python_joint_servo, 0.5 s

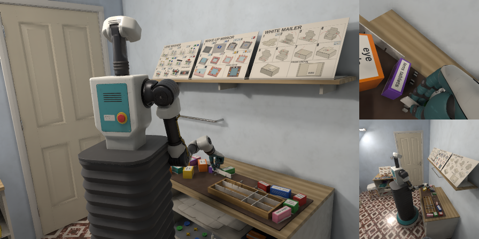R joints 13 1 74 -22 -56 39, 515 -287 58, 1 0 -100, 86 -52 1, 0, tips 15 39 125, 23 53 125, 7 53 126, -10 41 61, -22 40 55. Torso joints 460. Base. Camera -963 -568 699, 93 31 -21, 31 -95 -6
arm.servo_j([0.229, 0.010, 1.286, -0.380, -0.971, 0.674])
arm.gripper.move(0.000)
arm.move_thumb(0.015, 0.039, 0.125)
arm.move_index(0.023, 0.053, 0.125)
arm.move_middle(0.007, 0.053, 0.126)
arm.move_ring(-0.010, 0.041, 0.061)
arm.move_little(-0.022, 0.040, 0.055)
torso.move(0.460)
base.move(0.000, 0.000, 0.000)

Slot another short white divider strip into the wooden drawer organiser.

arm.servo_j([0.032, 0.127, 1.638, -0.082, -0.993, 0.325])
arm.move_thumb(0.016, 0.045, 0.122)
arm.move_index(0.023, 0.050, 0.124)
arm.move_middle(0.006, 0.049, 0.124)
arm.move_ring(-0.010, 0.041, 0.060)
arm.move_little(-0.021, 0.040, 0.054)
